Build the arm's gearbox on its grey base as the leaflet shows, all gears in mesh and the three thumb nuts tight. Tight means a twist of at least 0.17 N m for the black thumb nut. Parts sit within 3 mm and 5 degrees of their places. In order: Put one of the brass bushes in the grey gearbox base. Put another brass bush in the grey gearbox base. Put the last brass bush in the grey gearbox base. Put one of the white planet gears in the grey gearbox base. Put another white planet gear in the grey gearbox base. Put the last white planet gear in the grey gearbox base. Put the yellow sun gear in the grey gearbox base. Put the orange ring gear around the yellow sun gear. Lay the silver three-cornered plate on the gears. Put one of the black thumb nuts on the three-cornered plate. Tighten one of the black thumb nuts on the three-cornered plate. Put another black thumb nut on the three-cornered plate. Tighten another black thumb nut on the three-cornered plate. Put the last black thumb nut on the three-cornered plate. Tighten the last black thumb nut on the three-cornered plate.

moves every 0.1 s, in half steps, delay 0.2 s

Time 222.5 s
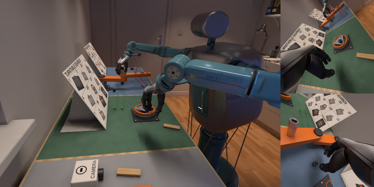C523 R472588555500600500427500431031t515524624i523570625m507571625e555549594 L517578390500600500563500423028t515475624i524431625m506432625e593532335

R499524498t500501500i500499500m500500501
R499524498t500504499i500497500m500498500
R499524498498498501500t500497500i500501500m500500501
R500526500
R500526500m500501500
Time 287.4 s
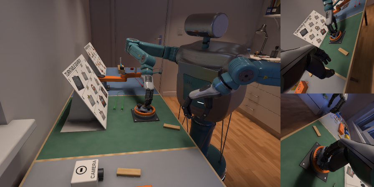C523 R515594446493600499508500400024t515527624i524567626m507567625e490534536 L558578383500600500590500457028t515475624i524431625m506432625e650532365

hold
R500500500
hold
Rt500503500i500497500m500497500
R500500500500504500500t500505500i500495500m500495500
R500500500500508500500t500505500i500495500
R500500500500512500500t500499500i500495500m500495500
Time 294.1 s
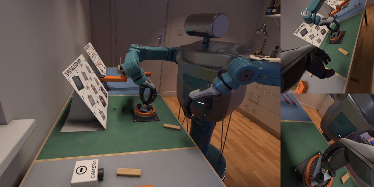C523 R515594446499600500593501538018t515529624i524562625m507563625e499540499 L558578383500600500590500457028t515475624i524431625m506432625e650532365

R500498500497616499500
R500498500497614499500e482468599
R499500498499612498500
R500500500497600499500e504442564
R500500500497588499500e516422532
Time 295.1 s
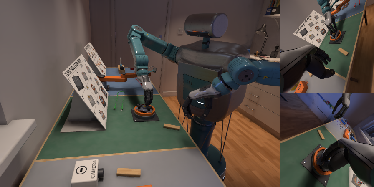C523 R515594445500600500521500402016t515530624i524561625m507562625e495515532 L558578383500600500590500457028t515475624i524431625m506432625e650532365

R501502502502558499500t501507499i499497499m499497499e484530504
R500502500500578500500t501507498e472554499
R497500499497596499500t502509498i499496498m500495498
R497500499498608501500t502510497i499494498m500494498
R499500498500614500500t501511497e522494408
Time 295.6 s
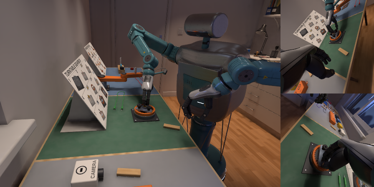C523 R515594446500600501466500406017t514531624i524562625m506563625e496513529 L558578383500600500590500457028t515475624i524431625m506432625e650532365

R499500498500614500500
R500500500500614500500e542494399
R500500500500616500500
R500500500501616502500
R500500500503614501500e539518426
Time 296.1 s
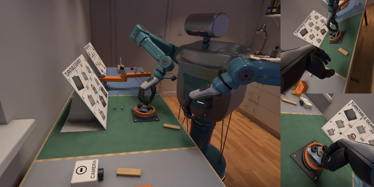C523 R515594445501600499402500479016t515530624i523561625m506562625e502514508 L558578383500600500590500457028t515475624i524431625m506432625e650532365

R500500500502614499500e538514437
R500500500500614500500
R500500500500604500500e508544466
R500500500500564500500
hold
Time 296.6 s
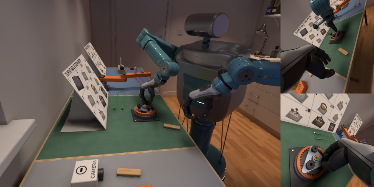C523 R515594445500600500432500573016t514530624i523561625m506562625e511519490 L558578383500600500590500457028t515475624i524431625m506432625e650532365

Rt502509498i499496499m500496498
Rt502507498i500497499m500497498
hold
R500500500500498500500t500503499i500498499m500498499
R500498500500494500500t499500500i499500500m500500501e493510504
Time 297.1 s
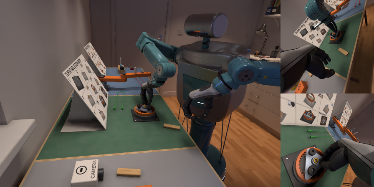C523 R515594445500600500447500585017t515530624i524562625m506562625e511523488 L558578383500600500590500457028t515475624i524431625m506432625e650532365

R500498500500464500500t500499500i499501500m500501500e484512513
R500498500500422500500t500499500i500502500m500502500
R500498500500394500500t500498500i500502500m500502500
R500496500500386500500i500502500m500502500e475466553
R500498500500386500500t500498500
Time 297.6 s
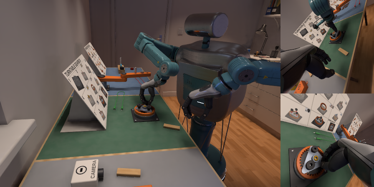C523 R515594445500600500419500559021t515528624i523564625m506564625e509524491 L558578383500600500590500457028t515475624i524431625m506432625e650532365

R501498502500386500500t500499500i500502500m500502500
R501500502500386500500e462488588
R500500500500386500500
R500500500500384500500e466504604
R498502501501384497500
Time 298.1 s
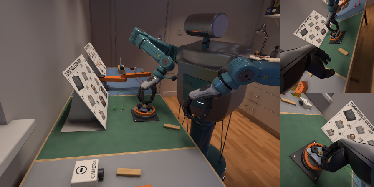C523 R515593445499600500408499460025t515526624i523566625m506567625e500518508 L558578383500600500590500457028t515475624i524431625m506432625e650532365

R498500501501394497500e480510591
R498500501499408498500
R498500501499416498500
R497500499499424498500
R496498497499430498500
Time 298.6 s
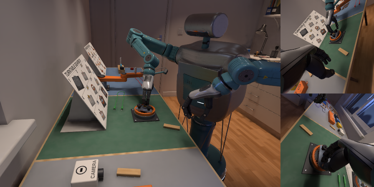C523 R515594446499600501480500402025t515526624i523567625m506567625e494520531 L558578383500600500590500457028t515475624i524431625m506432625e650532365

R496498497500434500500e486546508
R498500497500430500500e478586501
R499502498500420500500e479606491
R498502501500410500500e488602466
R500500500500400500500
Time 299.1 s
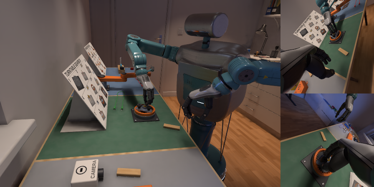C523 R515593445500600500543501409025t515526624i523567625m506567625e491529535 L558578383500600500590500457028t515475624i524431625m506432625e650532365

R500502500500390500500
R502500499500384500500
R502500499501384502500e528502393
R500502500501384502500e535484391
R499502498502384503500
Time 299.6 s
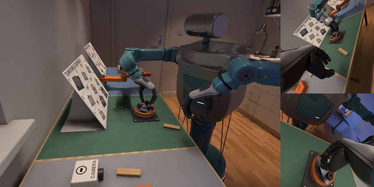C523 R515593446501600499598499482025t515526624i523567625m506567625e491546519 L558578383500600500590500457028t515475624i524431625m506432625e650532365

R499504498500384504500e548482405
R500504500500386504500e549460420
R498500501502422503500e537456447
R497498499502466503500
hold
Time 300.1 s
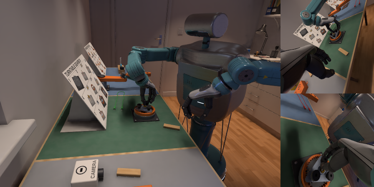C523 R516594445501600500564499576025t515526624i523567625m506567625e504539493 L558578383500600500590500457028t515475624i524431625m506432625e650532365

hold
hold
R500500500501502502500t501504500i500496500m500495500
R500502500501506502500t501505500
R500502500500514500500i500496500m500495500
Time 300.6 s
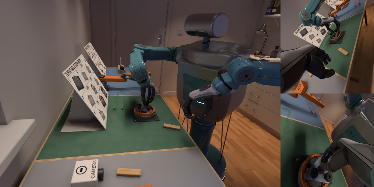C523 R515594445500600500562500578025t515526624i523566625m506567625e504539492 L558578383500600500590500457028t515475624i524431625m506432625e650532365

R500500500500526500500t500499500i500495500m500496500
R498500501498558501500t500504499i500499500m500498499
R498502501498592501500t501510498i499497499m500497498e461500561
R498500501500610500500t502514496i499496498m500495497
R500500500499614498500t502512497e457492595
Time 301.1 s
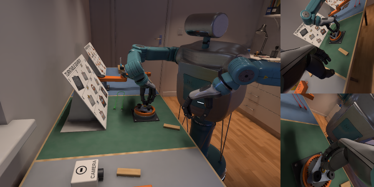C523 R515594445499600500583501555018t514529624i524562626m506562626e502540496 L558578383500600500590500457028t515475624i524431625m506432625e650532365

R500500500499614498500t502512496i499494498m500493497
R500500500499616498500t502512497e472480605
R500500500499616498500m499493498
R500498500497612499500e493456586
R500500500497602499500
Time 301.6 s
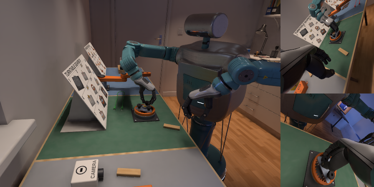C523 R515594445499600501590501457016t515531624i524562625m507562625e492537519 L558578383500600500590500457028t515475624i524431625m506432625e650532365

R500500500498592501500e518418531
R500500500499580498500e531396503 Le500502500
R502498499499560498500
R502498499499546498500
R499500498499540498500
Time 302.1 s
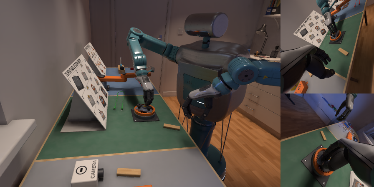C523 R515594445499600500529501404016t515531624i523562625m506561625e494519532 L558578383500600500590500457028t515475624i524431625m506432625e650532365

R500500500500540500500e537444472
R501500502500540500500
R503502501502552499500e476538514
R500500500500576500500
R499500498498596501500
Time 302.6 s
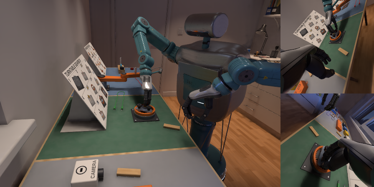C523 R515594446500600500493500400016t515531624i523562625m506561625e502503527 L558578383500600500590500457028t515475624i524431625m506432625e650533365

R499500498498608501500
R499500498498614501500e524496411
R499500498500616500500
R499498498500616500500e528520407
R500500500500616500500 Le501496502
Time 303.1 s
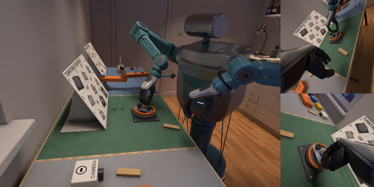C523 R515594445500600500417500444016t515530624i523562625m506561625e501510516 L558578383500600500590500457028t515475624i524431625m506432625e650533365

R500500500500614500500
R500498500503614501500
R500500500502616499500
R500500500500616500500
R500500500500602500500
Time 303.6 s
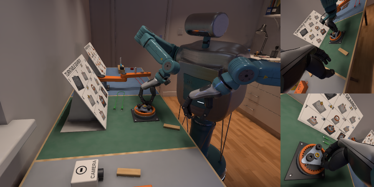C523 R515594445500600500409500542016t514530624i523561625m506561625e509516495 L558578383500600500590500457028t515475624i524431625m506432625e650532365

R500500500502560499500
R500500500501522497500
hold
hold
R500500500500496500500t502509497i500497499m500496498e494510501
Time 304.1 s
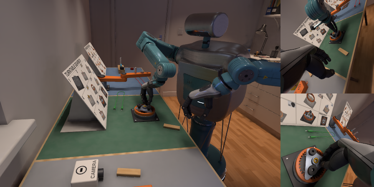C523 R515594445500600500447500585016t514530624i523561625m506561625e512522488 L558578383500600500590500457028t515475624i524431625m506432625e650533365

R500500500500486500500t500502500i500499500m500499500e489516504
R500498500502448499500t500499500i500501500m500501500
R500496500500410500500t500498500i500501500m500501500
R500496500500390500500t500498500i500502500m500502500
R500498500500384500500t500498500i500503500m500503500
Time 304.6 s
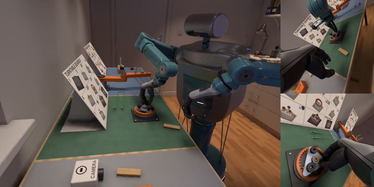C523 R515594445500600500421500561019t515528625i524563625m506563626e508522492 L558578383500600500590500457028t515475624i524431625m506432625e650533365

R500498500500384500500t500498500
R501498502500386500500t500499500m500503500e463480582
R501500502500386500500i500501500
R500500500500386500500i500501500
R500502500502386499500t501500500m501501500e466510604
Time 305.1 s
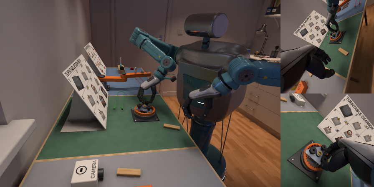C523 R515593445500600500404500472025t514526624i524566625m506566626e501518506 L558578383500600500590500457028t515475624i524431625m506432625e650533365

R498502501502388499500
R498500501499398498500e486504581
R498502501499410498500
R497500499499418498500
R497498499499428498500
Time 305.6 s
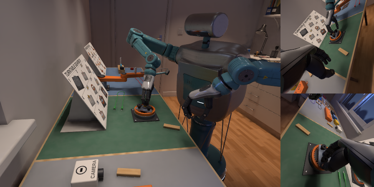C523 R515594446499600501471500404026t515526624i524567625m507567626e494519530 L558578383500600500590500457028t515475624i524431625m506432625e650533365

R496498497499434498500e490526515
R496500497500436500500e482560508
R497502499500430500500
R500502500500422500500
R502500499500414500500
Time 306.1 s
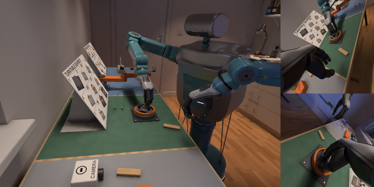C523 R515594445500600500533500406026t515526624i524567625m507567626e492525535 L558578383500600500590500457028t515475624i524431625m506432625e650533365

R502500499500402500500
R500500500500392500500
R500502500500386500500e516524402
R502502499501384502500
R500502500501384502500
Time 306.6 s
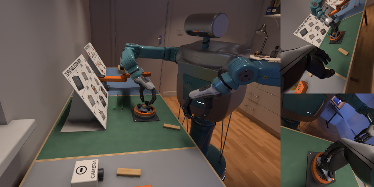C523 R515593445500600500593499464026t515526624i524567625m507567626e490541524 L558578383500600500590500457028t515475624i524431625m506432625e650533365

R500502500501384502500e546498397
R500504500502384503500
R499502498500388504500e548476421
R499502498502426503500
R497500499502470503500
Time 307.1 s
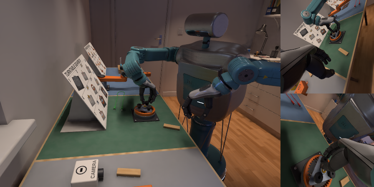C523 R515594445502600499572499569026t515526624i524567625m507567626e502541495 L558578383500600500590500457028t515475624i524431625m506432625e650533365

R498500501499494503500
hold
hold
R500500500501502502500t500505500i500496500m500494500
R498500501501506502500
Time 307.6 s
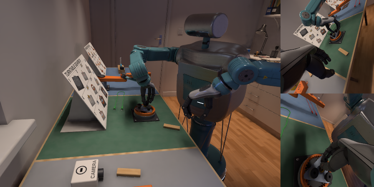C523 R515594445500600500562500579026t515526624i524567625m507567626e504540492 L558578383500600500590500457028t515475624i524431625m506432625e650533365

R500500500500514500500t500505500i500496500m500494499e497494506
R500500500500526500500t500499500i500496500m500498499
R500500500500558500500t500505499i500499500m500497499
R500502500500592500500t501510497i499497499m499495498e463504562
R498502501499610498500t502514496i499496498m499494497
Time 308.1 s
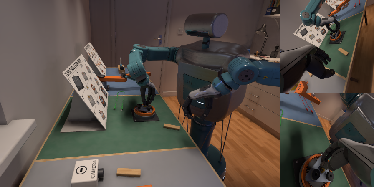C523 R515594445499600500573500568019t515528625i524562626m507562626e503539494 L558578383500600500590500457028t515475624i524431625m506432625e650533365

R498500501499614498500i499495498m499494497e456494598
R500500500499614498500m500494498
R500498500500614500500e472478605
R500500500498614501500
R500500500497612499500e493456586
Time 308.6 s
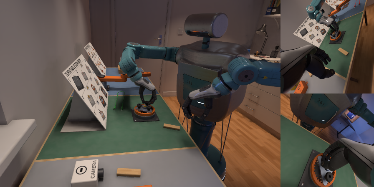C523 R515594445499600501594501466016t515531624i524562625m506562625e491537520 L558578383500600500590500457028t515475624i524431625m506432625e650533365

R500498500497600499500
R500500500499586498500e517420530
R502500499499576498500
R502500499498566501500
R500500500500556500500
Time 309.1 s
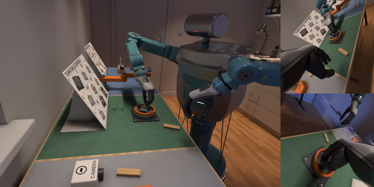C523 R515594445500600501542501409016t515531624i524562625m506561625e492525533 L558578383500600500590500457028t515475624i524431625m506432625e650533365

R500498500501550497500e531442478
R503500501501548497500t501510497i499496499m500496498e505490497
R503502501500558500500t501509497i499497499e481536506
R500500500500580500500t502510497i499496499m500495498e473556497
R499498498498600501500t502511497i499495499m500493498
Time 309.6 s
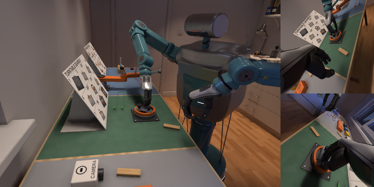C523 R515594446500600501495501400016t514531624i524562625m506562625e499508529 L558578383500600500590500457028t515475624i524431625m506432625e650533365

R499498498498610501500
R499498498498614501500i499494498e525492406
R499500498500616500500t502512497
R499498498501616502500
R500498500501616502500e541508404
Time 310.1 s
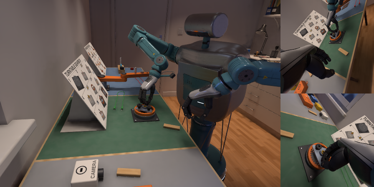C523 R515594446501600499418500443016t515530624i523562625m507561625e498515518 L558578383500600500590500457028t515475624i524431625m506432625e650533365

R500500500501616502500
R500500500502616499500e540514428
R500498500502616499500
R500498500502616499500
R502498499502600499500t504514496i500497499m499495498
